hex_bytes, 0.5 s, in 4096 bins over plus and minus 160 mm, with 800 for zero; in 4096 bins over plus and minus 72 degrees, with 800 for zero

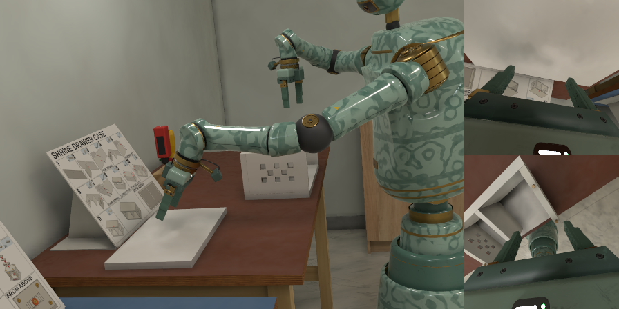R 188 246 1936, 0 100 0, 57 0 82, 84. L -213 413 1373, -48 87 9, -20 -1 -98, 100. Base. Camera 1297, -2 21 98, 99 11 0

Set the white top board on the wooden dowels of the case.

8008008008008008003D88EC7C39AF7FA8007F3168800800800
